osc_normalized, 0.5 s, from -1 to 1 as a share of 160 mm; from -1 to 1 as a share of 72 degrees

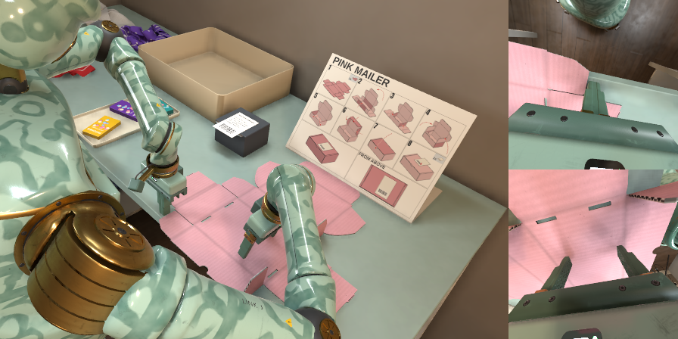R 467 -102 27, -4 26 -97, -99 -14 1, 84. L 354 111 12, 0 0 -100, -13 99 0, 0. Base. Camera 9 -545 733, 54 57 -62, 78 -62 10

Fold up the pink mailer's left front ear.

[-0.001, 0.000, -0.115, 0.002, 0.001, 0.006, -0.53, 0.000, 0.000, 0.000, 0.000, 0.000, 0.000, 1.00, 0.000, 0.000, 0.000]
